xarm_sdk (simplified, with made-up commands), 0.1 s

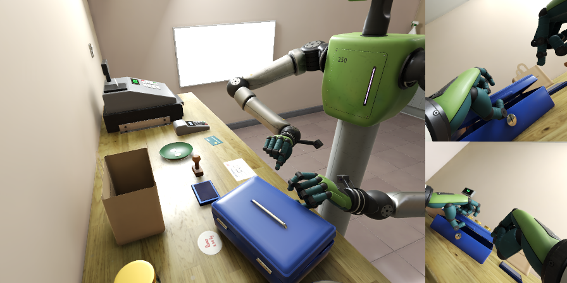R 514 63 102, 77 44 -45, 39 22 89, 0, tips 21 45 81, 18 48 125, 6 44 75, -10 41 66, -22 38 60. L 579 175 96, 83 -43 -35, -31 17 -94, 25, tips 20 -19 106, 16 -74 108, 6 -44 74, -10 -40 66, -22 -39 60. Camera 959 479 513, -43 -77 -48, -86 51 -5
right.set_servo_cartesian([513.8, 62.7, 102.0, 117.0, 0.0, 119.6])
right.set_gripper_position(0)
right.move_thumb(21.0, 44.5, 80.7)
right.move_index(17.6, 47.7, 124.5)
right.move_middle(6.1, 43.6, 74.6)
right.move_ring(-9.5, 40.6, 66.4)
right.move_little(-22.0, 38.5, 60.0)
left.set_servo_cartesian([579.4, 175.0, 95.8, -110.5, 0.4, -117.6])
left.set_gripper_position(222)
left.move_thumb(20.1, -18.9, 105.7)
left.move_index(16.4, -74.2, 107.6)
left.move_middle(6.0, -43.8, 74.3)
left.move_ring(-9.9, -40.2, 66.3)
left.move_little(-21.5, -39.1, 59.8)

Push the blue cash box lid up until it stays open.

right.set_servo_cartesian([508.6, 49.8, 111.9, 117.1, -0.1, 119.5])
right.move_thumb(21.6, 44.7, 80.9)
right.move_index(17.7, 46.9, 124.5)
right.move_middle(6.1, 43.4, 74.9)
right.move_little(-21.9, 38.4, 60.2)
left.set_servo_cartesian([579.6, 175.1, 96.9, -110.5, 0.4, -117.6])
left.set_gripper_position(213)
left.move_thumb(19.4, -18.4, 104.6)
left.move_index(16.4, -73.9, 107.7)
left.move_middle(6.0, -43.8, 73.6)
left.move_ring(-10.2, -40.3, 66.5)
left.move_little(-20.4, -39.2, 59.8)
